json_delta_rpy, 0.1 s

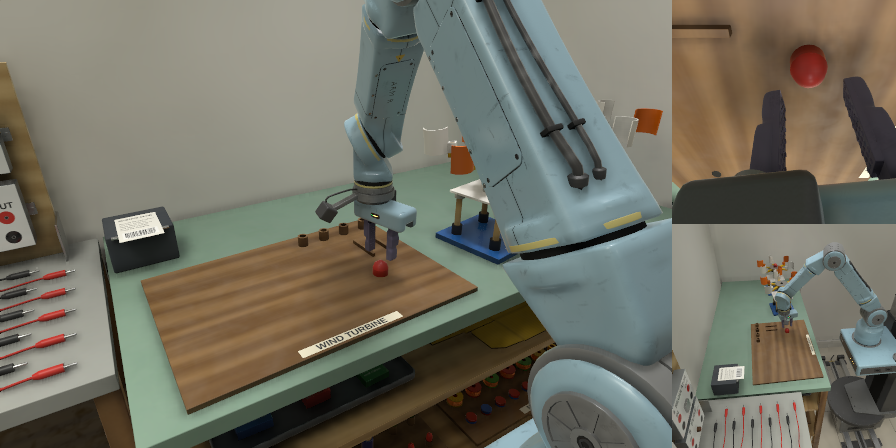R 535 -89 60, 1 0 -100, -97 -25 -1, 37. Base. Camera -38 291 417, 80 -43 -42, -48 -87 -3

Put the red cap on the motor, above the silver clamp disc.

{"arm": {"position": {"x": -0.2, "y": -0.9, "z": -3.5}}}
